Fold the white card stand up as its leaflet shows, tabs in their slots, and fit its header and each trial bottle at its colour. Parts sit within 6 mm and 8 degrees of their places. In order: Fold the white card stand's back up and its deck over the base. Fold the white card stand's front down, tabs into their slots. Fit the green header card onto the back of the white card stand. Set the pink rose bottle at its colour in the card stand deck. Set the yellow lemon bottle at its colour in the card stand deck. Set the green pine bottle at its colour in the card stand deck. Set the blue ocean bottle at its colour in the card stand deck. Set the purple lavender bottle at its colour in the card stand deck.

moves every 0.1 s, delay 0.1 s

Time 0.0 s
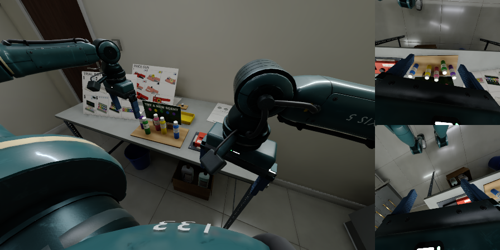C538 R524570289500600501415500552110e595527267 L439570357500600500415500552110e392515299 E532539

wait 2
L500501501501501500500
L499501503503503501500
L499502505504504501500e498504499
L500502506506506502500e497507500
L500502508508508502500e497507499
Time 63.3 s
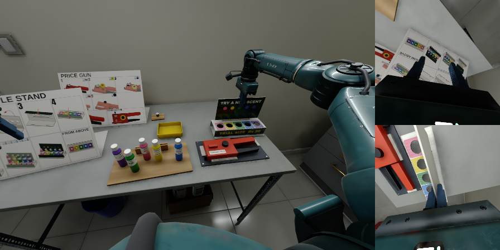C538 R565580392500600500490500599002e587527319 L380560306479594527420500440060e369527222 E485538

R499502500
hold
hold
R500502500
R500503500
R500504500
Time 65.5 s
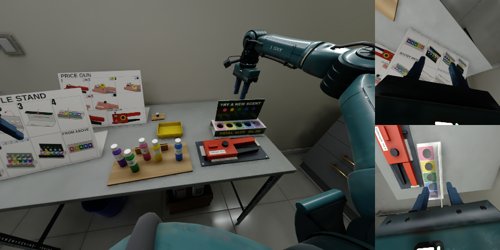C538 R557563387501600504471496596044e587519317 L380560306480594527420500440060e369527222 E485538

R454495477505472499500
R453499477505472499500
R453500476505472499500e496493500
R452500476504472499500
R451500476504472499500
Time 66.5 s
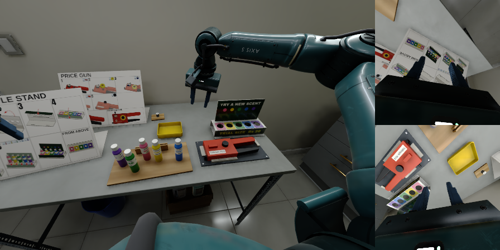C538 R508562361493597521403489522044e582514318 L380560306479594527420500440060e369527222 E485538

R452507476505472498500
R452508477505472499500
R453510477504472499500
R453510476505472499500
R453510475505472499500e468501504
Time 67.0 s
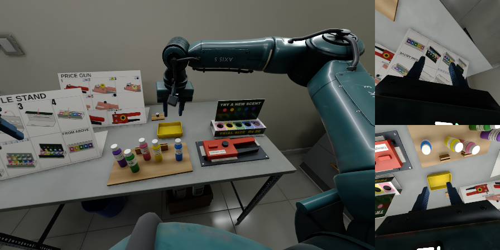C538 R483566348484596524405492470044e568513321 L380560306479594527420500440060e369527222 E485538

R452510475505472499500e466501503
R452510476505472498500e464503502
R452510476505472498500
R464508481504479499500
R482504490502489500500
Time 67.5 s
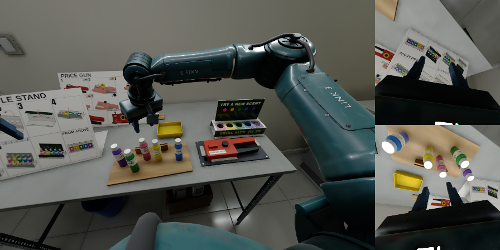C538 R458571334475594523432500427044e550515323 L380560306479594527420500440060e369527222 E485538

hold
hold
hold
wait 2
R501500501
hold
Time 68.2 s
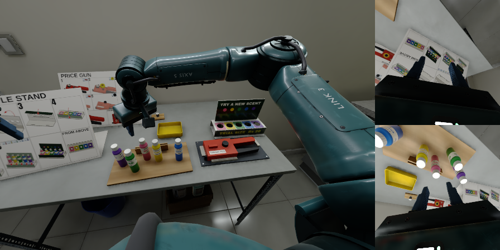C538 R456572333474594522436500423044e546516323 L380560306480594527420500440060e369527222 E485538

hold
hold
R500514499500500500494
R500526499
R500529499
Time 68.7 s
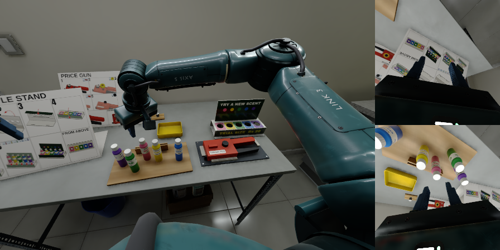C538 R456576333474594522436500423038e546517323 L380560306480594527420500440060e369527222 E485538

R501525499
R501522499
R501519500
R500511500
hold
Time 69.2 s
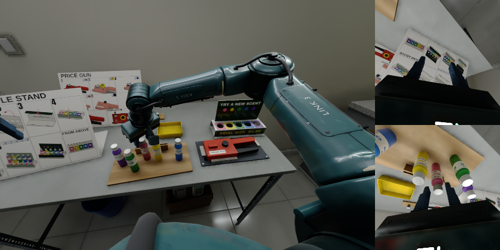C538 R456587333474594522436500423038e546523324 L380560306480594527420500440060e369527222 E485538

hold
R500499500500500500479
hold
hold
hold
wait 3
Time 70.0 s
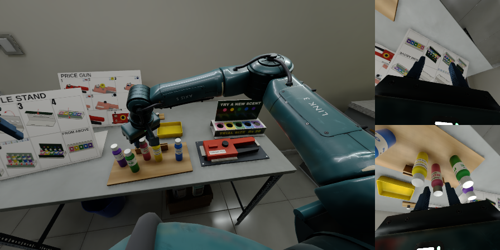C538 R456587332474594522436500423034e546523325 L380560306480594527420500440060e369527222 E485538

hold
hold
hold
R500500500500500500495
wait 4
R500485500500501500500
R500468501500502500500
R500455501500505500500
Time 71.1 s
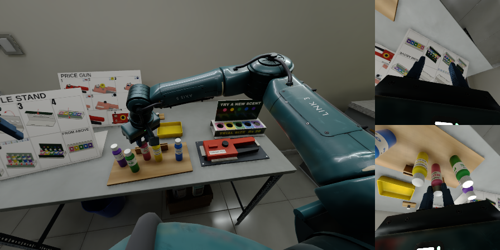C538 R456586332474594522435500424021e546522324 L380560306480594527420500440060e369527222 E485538

R500450500500508500500
R502449501500509500500e500472490
R506453503500509500500
R515461505500509500500
R523471508500510500500
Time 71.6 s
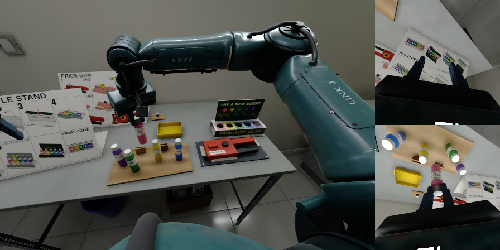C538 R458561333477594525426500433021e546510320 L380560306480594527420500440060e369527222 E485538

R534481512500510501500
R541490514500509500500
R548496517500509500500
R550499517500510500500e542501496
R552501518500510500500e543502493
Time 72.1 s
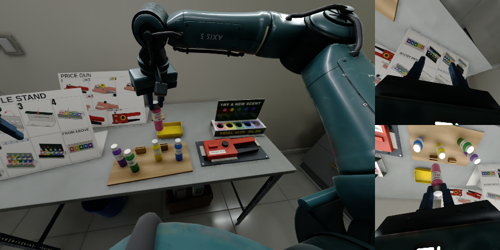C538 R476551340481594529415500447021e562506319 L380560306480594527420500440060e369527222 E485538

R552502517500510499500
R552504517499509499500
R551506517499509500500
R550510517500510500500
R549512516500510499500
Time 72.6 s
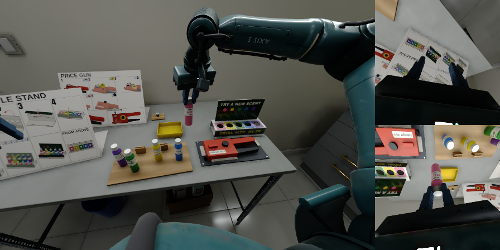C538 R503553350487594531407499462021e584510315 L380560306480594527420500440060e369527222 E485538

R550514516500510499500e533512486
R549515517500509500500e531512485
R548516517500509500500
R545517518500509500500
R538517521500508500500
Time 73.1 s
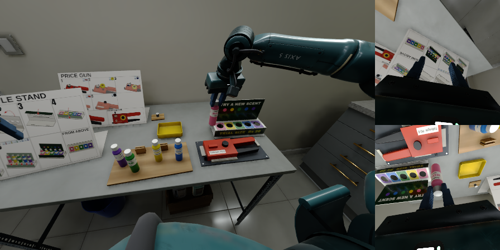C538 R529560360493594533402500479021e601517308 L380560306480594527420500440060e369527222 E485538

R529517525500506499500
R517516529500504499500
R509514530
R503508519501501500500
R501503507
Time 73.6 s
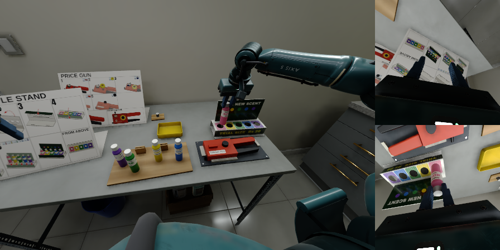C538 R542569373496594533401500489021e604523308 L380560306480594527420500440060e369527222 E485538

hold
hold
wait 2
R499499499
hold
hold
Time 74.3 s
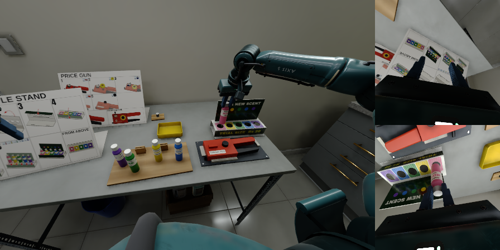C538 R542570375496594534401500489021e603523309 L380560306480594527420500440060e369527222 E485538

R500499500
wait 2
R499510505
R499519510
R499521509e495503505
R499516505
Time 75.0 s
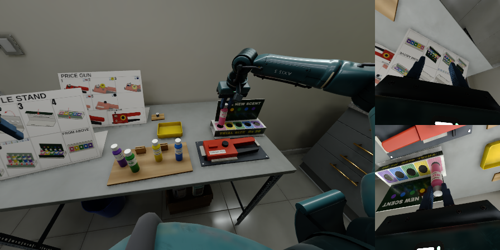C538 R542573377496594534401500489021e602524310 L380560306480594527420500440060e369527222 E485538

R500513501
R501515500
R501521500
R500525499
R500522499
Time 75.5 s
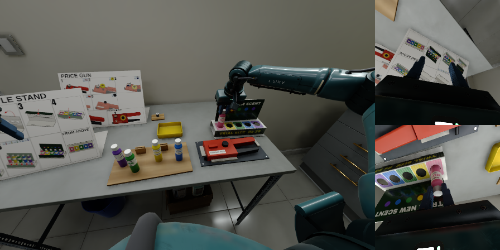C538 R541581379496594534401500489021e602527311 L380560306480594527420500440060e369527222 E485538

R500515500
R500507500
hold
hold
R501503500499500500515
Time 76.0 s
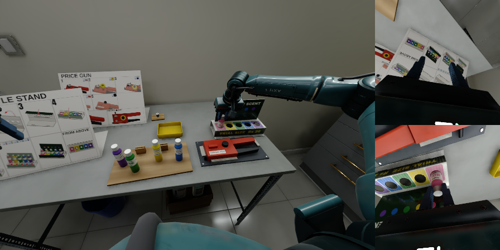C538 R541589379496594535401500489021e602529311 L380560306480594527420500440060e369528222 E485538

hold
R500501500
hold
R499497500
R500486499
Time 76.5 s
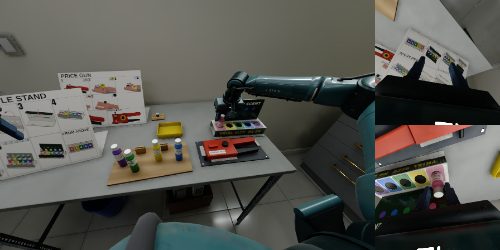C538 R542590378496594534401500489036e602529311 L380560306480594527420500440060e369528222 E485538

R498475497500499500508
R489472491500497500500
R478477485500494500500
R467483480500491500500e490487504
R459487476500489500500
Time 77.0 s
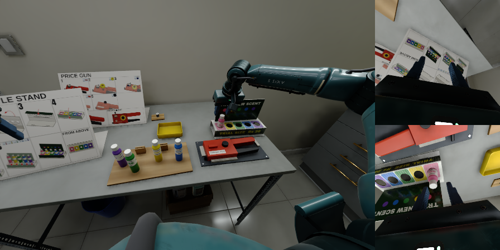C538 R537579375495594534401500485044e601526311 L380560306480594527420500440060e369527222 E485538

R455491473500488500500
R454494473500487500500
R454496472500487500500
R453498472500487500500
R453498472500488500500
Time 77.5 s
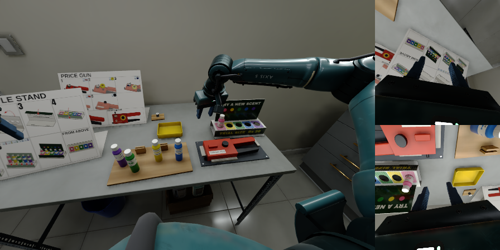C538 R514574360488594532407501463044e592521315 L380560306479594527420500440060e369527222 E485538

R454498472499488501500e471491510
R454498472499487501500
R454498472500487500500
R454499472500487500500
R454499472500488500500
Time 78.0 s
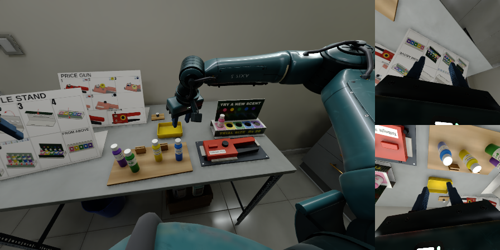C538 R490573345481594528418500443044e576517321 L380560306479594527420500440060e369527222 E485538

R454498472500488501500
R457498474500488501500e464495503
R473499484500492500500
R491500494500497500500
R500500500
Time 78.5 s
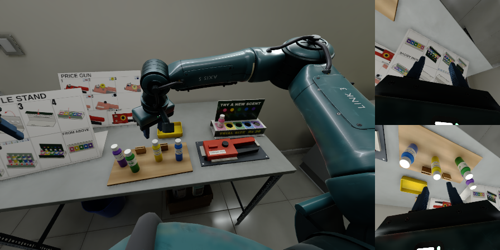C538 R469573331476594524431500428044e558515323 L380560306480594527420500440060e369527222 E485538

hold
R500502501500500500494
R501513501
R501524501
R501527501
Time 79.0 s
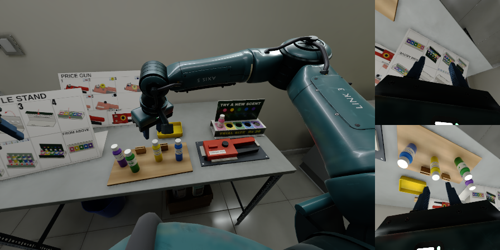C538 R469574331475594524431500427040e558516323 L380560306480594527420500440060e369528222 E485538

R500523501
R500520500
R500517500
R500511500
R500504500
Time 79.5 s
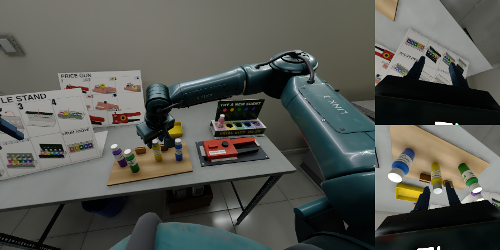C538 R469587331475594523431500428038e557522325 L380560306480594527420500440060e369528222 E485538

hold
hold
R500500500500500500479
hold
hold
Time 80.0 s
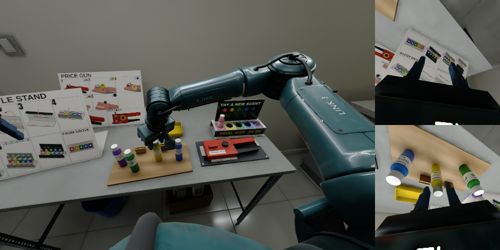C538 R469588331475594524431500427035e557523325 L380560306480594527420500440060e369528222 E485538

hold
hold
hold
R500500500500500500494
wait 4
R501484501500501500500
R503467501500503500500
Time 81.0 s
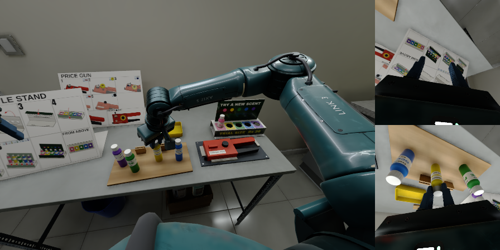C538 R469588331475594523431500428021e557523325 L380560306480594527420500440060e369527222 E485538

R508454503500506500500
R513451505500508500500
R517450507500510500500e514474489
R520453508500511500500
R525461510500511500500
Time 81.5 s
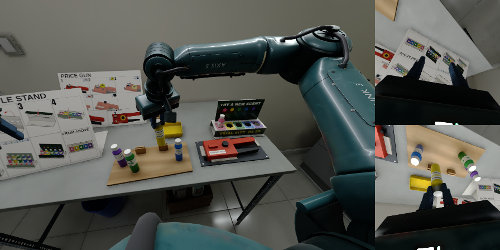C538 R475563334479594527422500438021e562512321 L380560306480594527420500440060e369527222 E485538

R532471513500511500500
R540482515500511500500
R546490517500511500500
R550497519500511500500
R551501519500511500500e538507488
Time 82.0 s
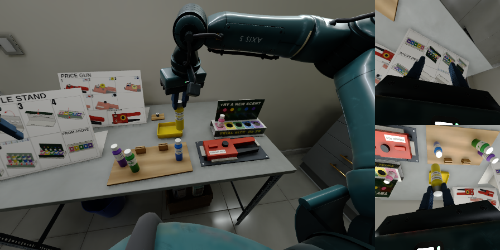C538 R495552342484594531411500455021e577508317 L380560306480594527420500440060e369527222 E485538

R552504519500511499500e537507486
R552506519500511499500e535511486
R551509519500511500500e532514486
R551512519500511500500e531515485
R550514518500511500500e528516485
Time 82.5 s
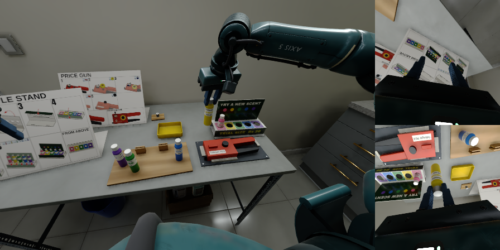C538 R522555353490594533404500473021e596514310 L380560306480594527420500440060e369527222 E485538

R551517518500511499500e526517485
R549518519500511499500e523516485
R547518520500510500500e520516486
R539517522500509500500e512513492
R530517525500507500500e505507497
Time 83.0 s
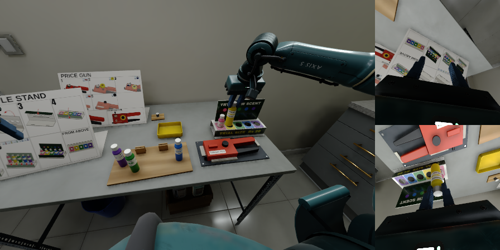C538 R548563364497594534400500492021e610522302 L380560306480594527420500440060e369527222 E485538

R518516530500505499500e496505506
R509515531e490502511
R503509521
R501503508501500500500
hold
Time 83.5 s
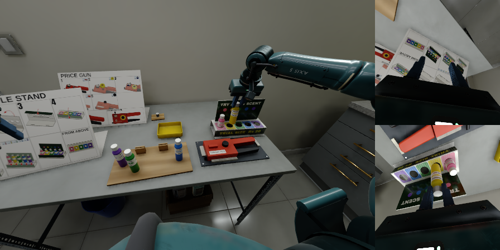C538 R555571377500594534400500498021e608525304 L380560306480594527420500440060e369527221 E485538

hold
R498508506
R498516511
R498518508
R499515503
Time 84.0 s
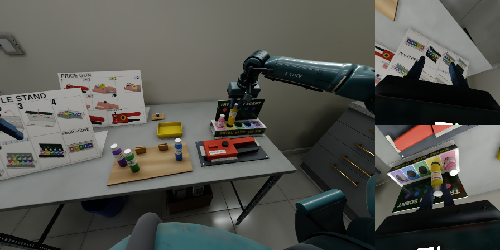C538 R554575379500594534400500498021e607525306 L380560306480594527420500440060e369527222 E485538

R500513500
R500515500
R500520500
R501524500
R501520500
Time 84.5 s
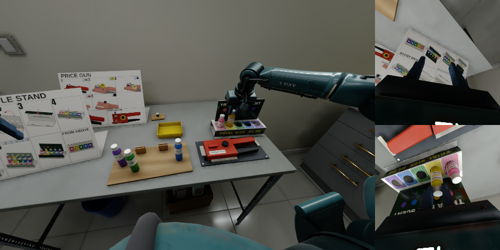C538 R554584380499594534400500498021e607528307 L380560306480594527420500440060e369527222 E485538

R500514500
R500507499
hold
hold
hold
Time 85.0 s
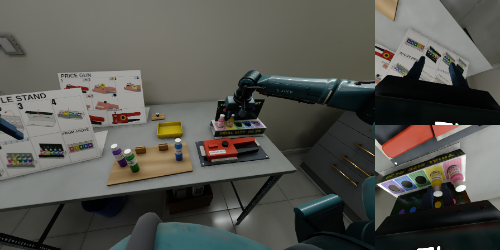C538 R554589380499594534400500498021e607531307 L380560306480594527420500440060e369527222 E485538

R500501500500500500515
hold
hold
hold
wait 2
R499492500
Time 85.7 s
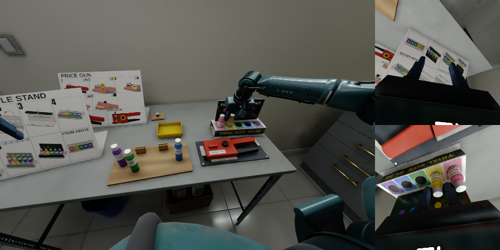C538 R554589380499594534400500498036e607531307 L380560306480594527420500440060e369527222 E485538

R499479498
R493473494500499500508
R483475489500496500500
R470482484500492500500e493489504
R459487479500489500500e490489506
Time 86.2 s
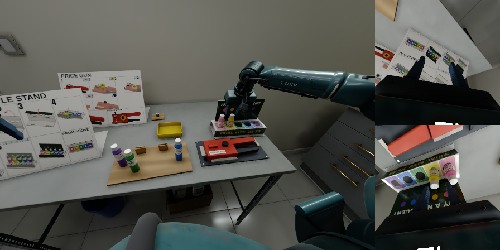C538 R551580377498594535400500496044e607528307 L380560306479594527420500440060e369527222 E485538

R454491476499488500500e487492509
R453493475499488500500e484492511
R452494475500487500500e483491511
R452495474500487500500e480491512
R452496474500487500500e477492513
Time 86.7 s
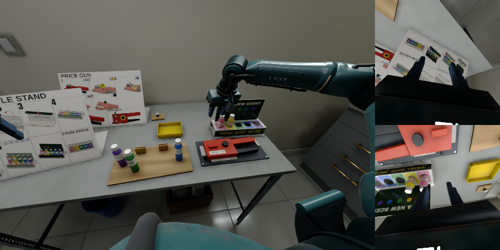C538 R528575364492594533403500475044e600523311 L380560306479594527420500440060e369527222 E485538

R452497475500488500500e475492513
R451499474500487501500e472493513
R452499474500487501500
R453498475500488500500
R452498475500488500500
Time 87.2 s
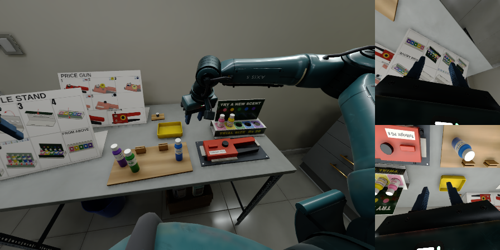C538 R503574350484594531412500453044e586519318 L380560306480594527420500440060e369527222 E485538

R452499475500487500500
R453499474500487500500
R453498474499487500500e461494506
R452498474499487501500e459495504
R453498475500488501500e459497502
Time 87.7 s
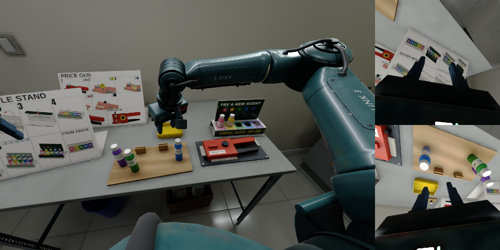C538 R477573336478594526425500434044e565516323 L380560306479594527420500440060e369527222 E485538

R452499474500488500500e457499500
R452499474500487500500
R453499474500487501500
R463499480501490501500
R481499490
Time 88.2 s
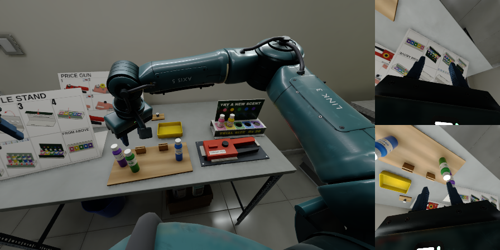C538 R453573321473594519442500418044e543516322 L380560306479594527420500440060e369527222 E485538

R496499498500499500500
hold
hold
R501514500500500500494
R502527499
